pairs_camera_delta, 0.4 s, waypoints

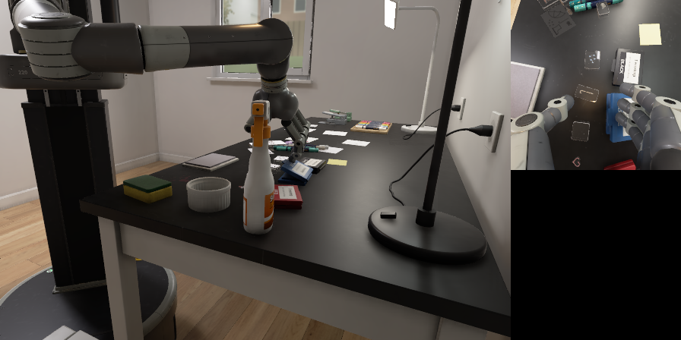R 59 -66 862, 9 73 68, 94 17 -31, 78, tips 0 -52 176, 30 49 178, 0 49 178, -30 50 178. Camera 262, 2 -96 -29

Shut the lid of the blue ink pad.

position x=-15 y=+22 z=+12 rotation rx=+0.1 ry=-0.3 rz=+0.2 grip=+1 thumb thumb_x=+0 thumb_y=+0 thumb_z=+0 index index_x=+0 index_y=+1 index_z=+0 middle middle_x=+0 middle_y=+1 middle_z=+0 ring ring_x=+0 ring_y=+0 ring_z=+0
